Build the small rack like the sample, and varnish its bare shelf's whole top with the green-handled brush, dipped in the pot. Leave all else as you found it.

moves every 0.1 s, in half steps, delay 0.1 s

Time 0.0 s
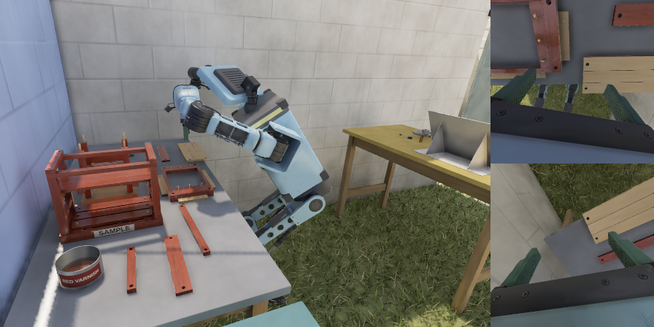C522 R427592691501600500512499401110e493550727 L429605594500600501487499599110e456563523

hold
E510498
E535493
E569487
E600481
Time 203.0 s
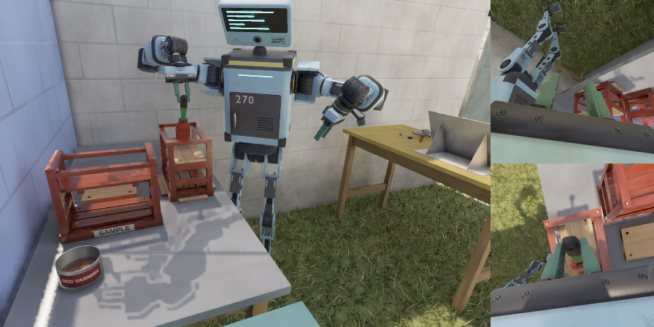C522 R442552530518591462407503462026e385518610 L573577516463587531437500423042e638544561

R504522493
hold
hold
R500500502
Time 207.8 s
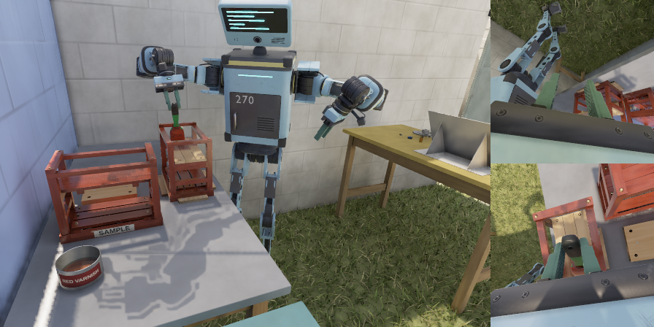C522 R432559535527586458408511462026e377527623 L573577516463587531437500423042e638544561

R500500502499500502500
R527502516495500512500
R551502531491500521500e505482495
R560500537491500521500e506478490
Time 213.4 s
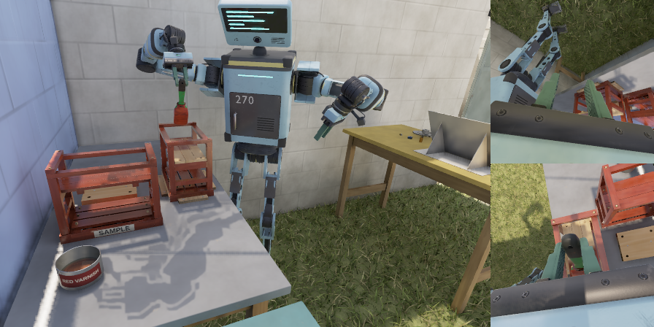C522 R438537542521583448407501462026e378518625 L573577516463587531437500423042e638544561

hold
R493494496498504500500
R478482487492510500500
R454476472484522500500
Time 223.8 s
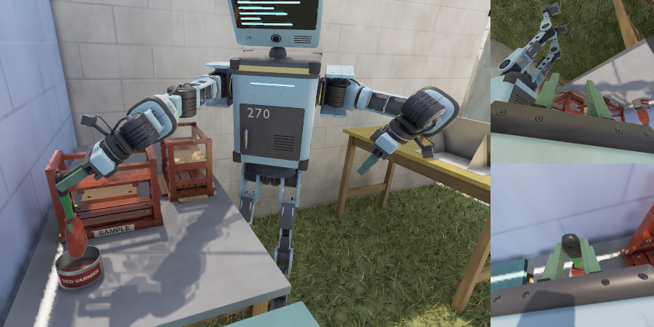C522 R395576399420552469464500593026e447543493 L586578440463587531436500423042e652545483

R500500502
R499500504 B501501500
R496498507 B503502500
R494498510 B505503500
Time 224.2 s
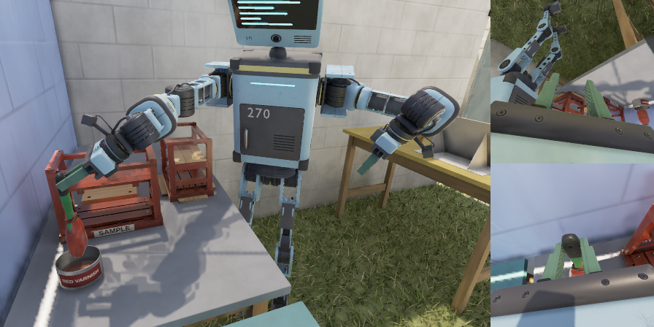C522 R395576400420552469464500593026e446543493 L586578439463588531436500423042e652545483

R495500512 B507505500
R494500516 B508506500
R493498520498500500500 B509507500
R490498525 B511508499
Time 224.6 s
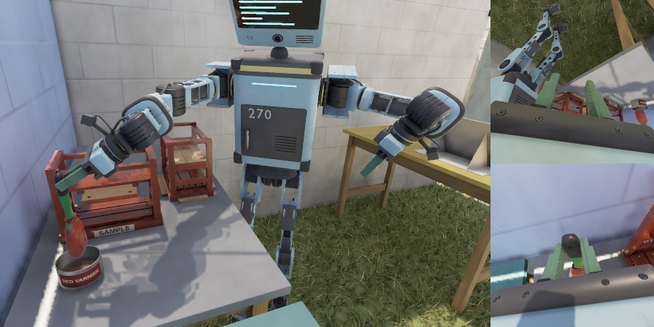C522 R395576399420552469464500593026e438543494 L587578436463587531436500423042e653545480

R488498528 B512509499
R488498526 B512509500
R490500525 B512509500
R488498528 B512509500
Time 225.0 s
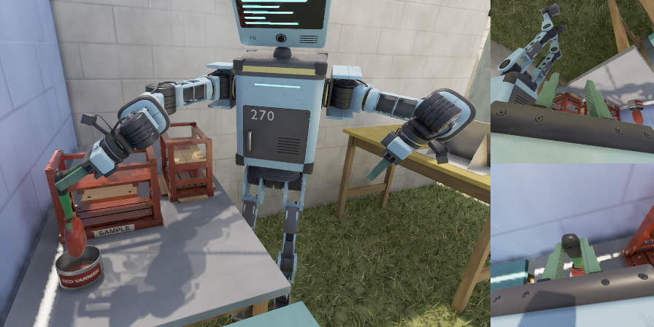C522 R395576400420552469464500593026e430542494 L590578430463587531436500424042e655545474

R488498528 B512508500
R489498523 B511508500
R491500521 B510507499
R492500518 B508506499
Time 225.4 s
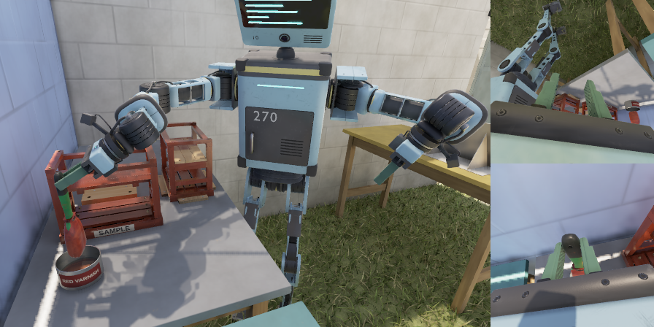C522 R395576400420552469464500593026e425542493 L592578424463587531436500424042e657545468

R494498516 B507505500
R495498512 B505504500
R498498507
B501501500
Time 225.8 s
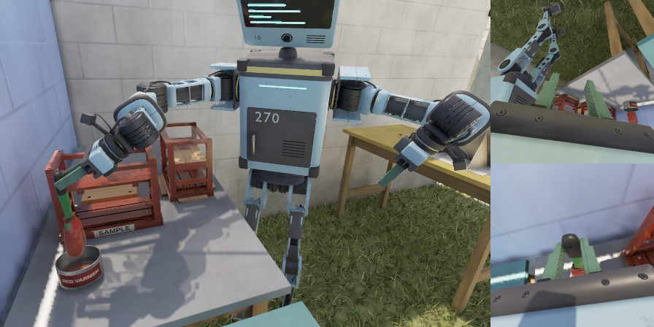C522 R394576400420552469464500593026e423541492 L593578421463587531435500424042e659545464

hold
hold
hold
R500522500
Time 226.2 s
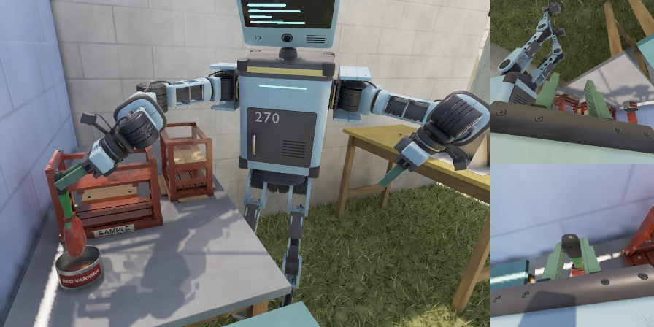C522 R395576400420552469464500593026e423541492 L593578421463587531435500424042e659545464

R500546500
R500562502
R500562500
R500552500
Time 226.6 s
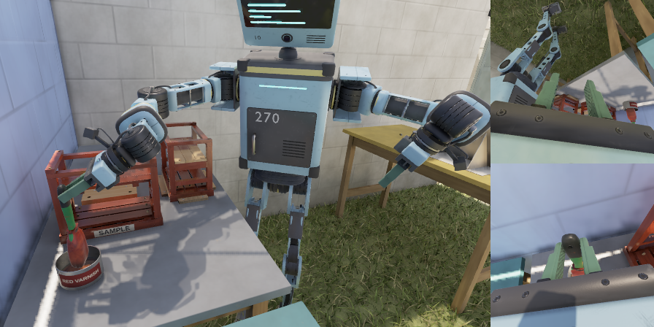C522 R395584400420552469464500593026e424546492 L593578421463587531435500424042e659545464

R502540501
R500522502
hold
hold
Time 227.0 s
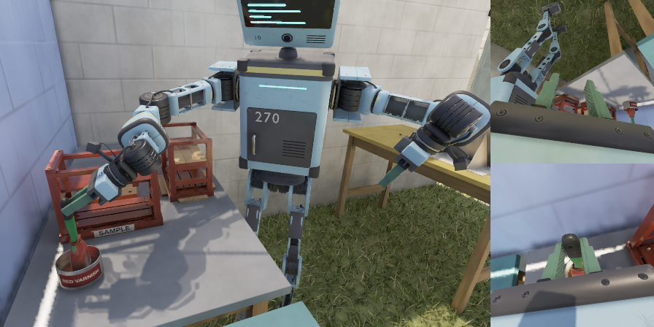C522 R395593400420552469464500593026e425550491 L593578421463587531435500424042e659545464

hold
R500474500
R500444500
R500416500
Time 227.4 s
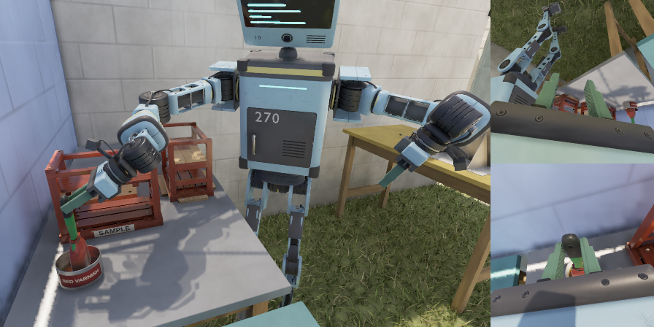C522 R395589400420552469464500593026e425549492 L593578421463587531435500424042e659545464

R505404503500498500500
R517400516500486500500e463448532
R530406529500472500500e444448556
R539410542498464500500
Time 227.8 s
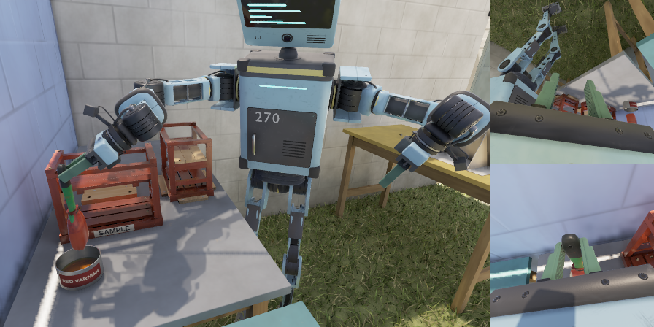C522 R397569402423552463457500590026e420540495 L593578420463587531435500424042e659545464

R547416546500462500500
R549418547500460500500
R551418547500460500500
R552416549500458500500
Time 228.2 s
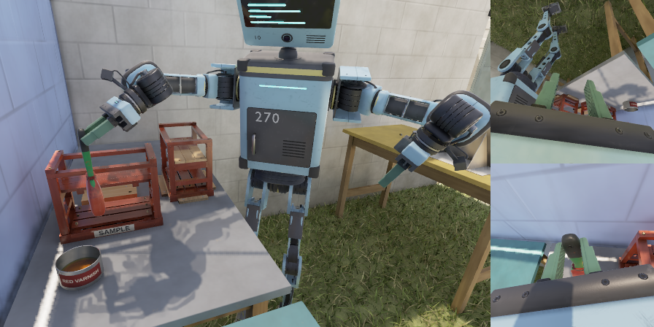C522 R407551412436552443433500574026e408532510 L593578421463587531435500424042e659545464

R552416549500458500500
R549420547500462500500
R546428544500464500500
R536444534500470498500
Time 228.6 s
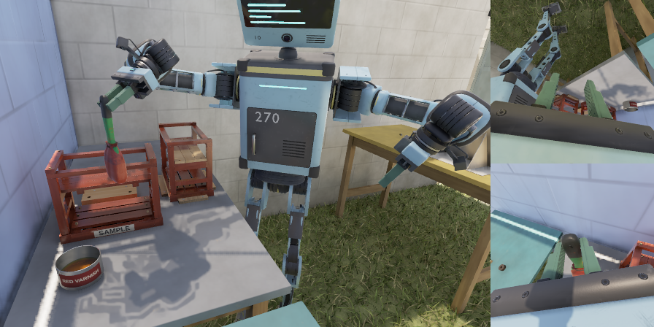C522 R417536422453552429416500555026e402527524 L593578421463587531435500424042e659545464

R524462523500480498500
R513480511500490500500
hold
hold
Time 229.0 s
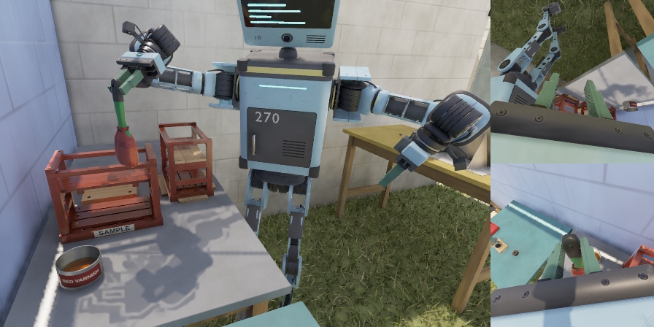C522 R423527428466553422409500540026e400525530 L593578421463587531435500424042e659545464

hold
B500501497
B500502491
B501503483
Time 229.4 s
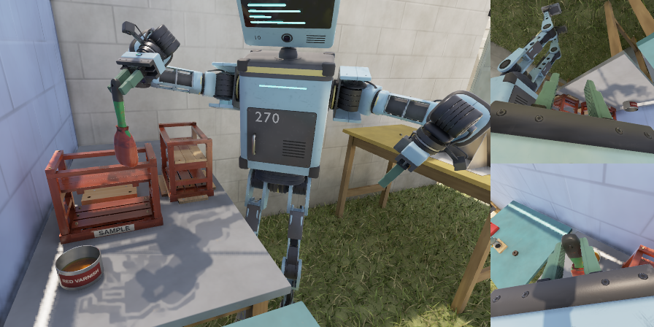C522 R422527428465552422409500541026e400525530 L593578420463588532435500424042e659545464

B501504476
B501505470
B501506464
B502507458
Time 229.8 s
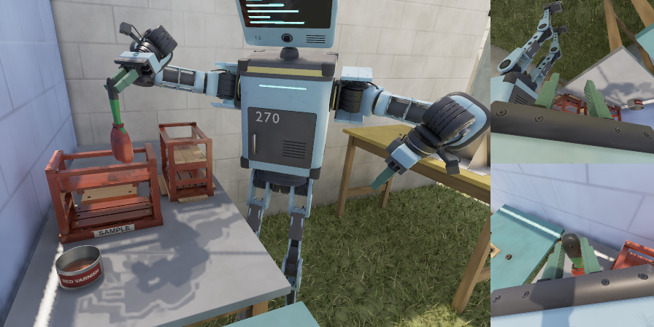C522 R416527437459553425412500548026e401525539 L585578416466587534429500429042e655545455

B502509452
B503510446
B503511440
B503511436
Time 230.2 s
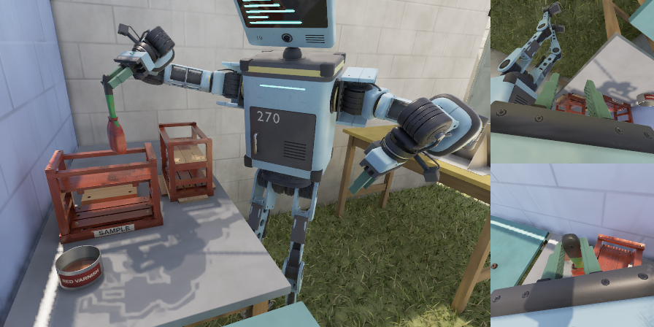C522 R405527455448552432421500561026e405525557 L569578408471587539419500441042e645545438

B503512432
B503512428
B504513425
B504514423
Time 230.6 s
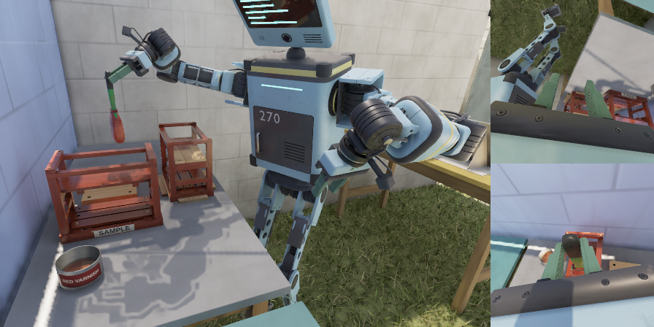C522 R395527479437552443433500574026e416525581 L548578403479587544410500457042e626545416

B504514420
B504514418
B504515416
B504515416
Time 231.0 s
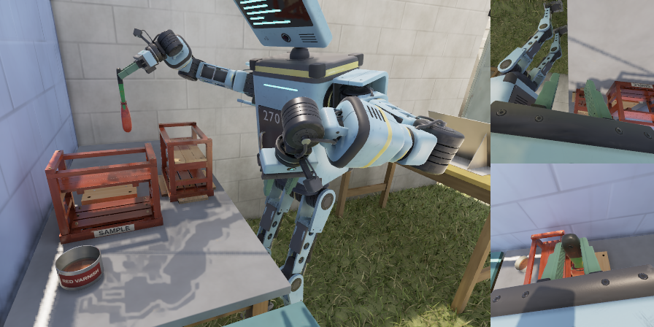C522 R389527516424552462456500590026e434525607 L516578402492587548402500483042e598545395

B504515415
B504514416
B504514417
B504514419
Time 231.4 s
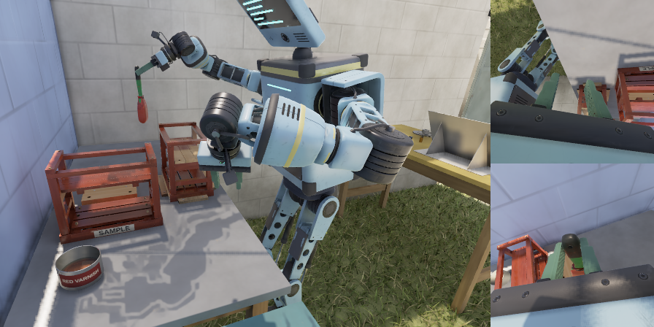C522 R393527547417552480477500597026e460525628 L491578408503587548400500505042e565545382

B504514420
B504514423
B504513426
B504513430
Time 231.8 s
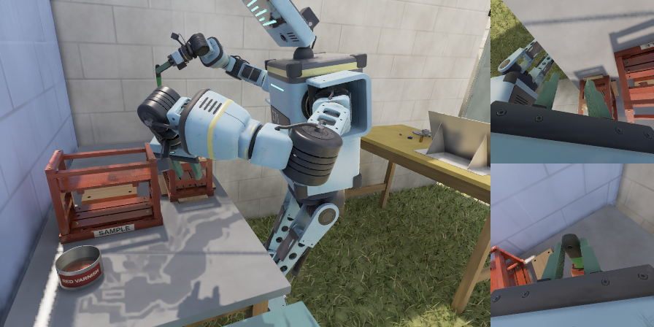C522 R405527583415552503504500600026e488525641 L462578422516587546405500532042e531545377

B503512434
B502511438
B502510443
B503509449
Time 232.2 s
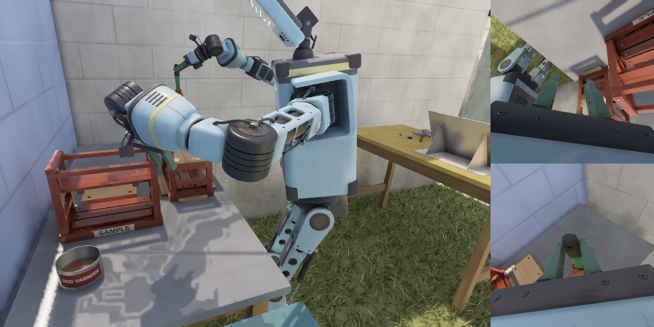C522 R421527606417552520523500597026e514525647 L445578437524587542413500550042e502545380

B503508454
B502507460
B501506466
B501504473
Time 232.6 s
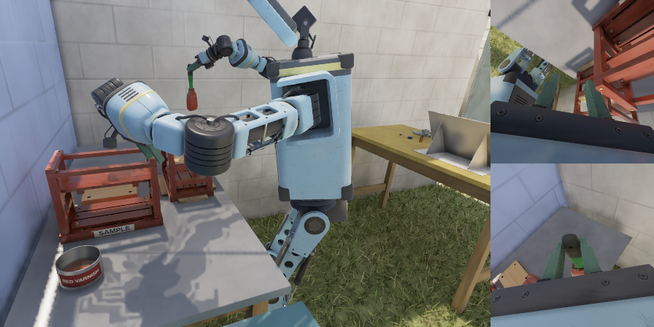C522 R433527619421553531536500593026e532525648 L434578449530587538421500561042e483545385

B501503479
B500503486
R498500500 B500502493
hold
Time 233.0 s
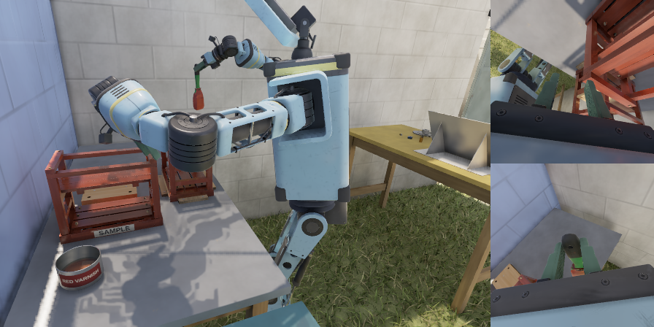C522 R439527625422553535541500591026e541525647 L431578454532587537424500565042e474545388

hold
hold
hold
hold
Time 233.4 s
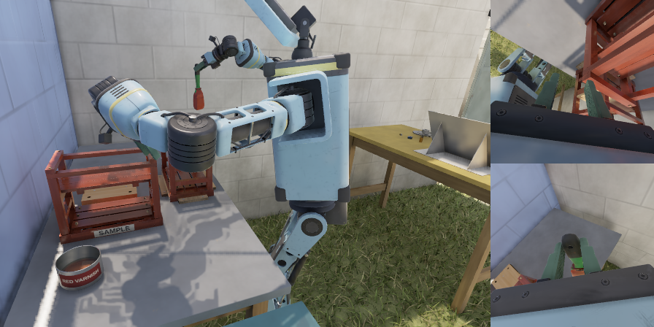C522 R439527625423553535541500591026e541525647 L431578454532587537424500565042e474545388

hold
B497502501
B491505504
B488507506
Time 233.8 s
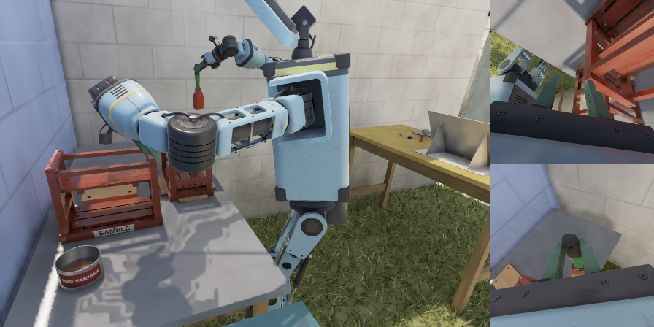C522 R439527624422553535541500591026e542525647 L431578454532587537424500565042e474545388

B491505504
hold
hold
hold
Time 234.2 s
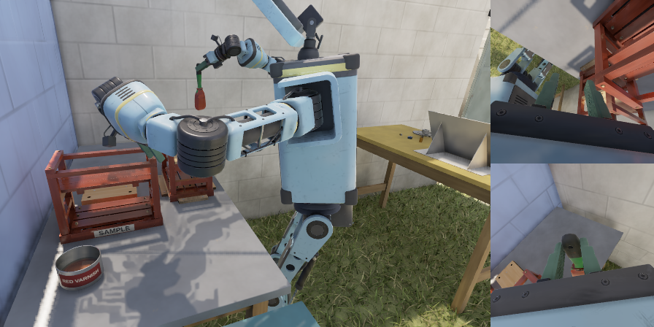C522 R442526619422552534540500592026e543525643 L435578449531587537423500564042e479545384

hold
hold
hold
hold
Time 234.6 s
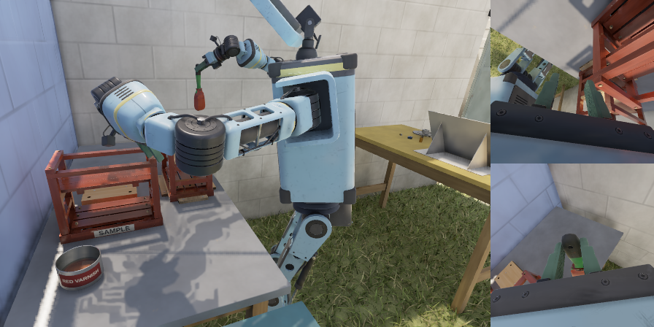C522 R441527620422552534540500592026e543525644 L435578450531587537423500564042e478545384

hold
R494504475495510497500
R488506445490522492500
R477508417487532489500
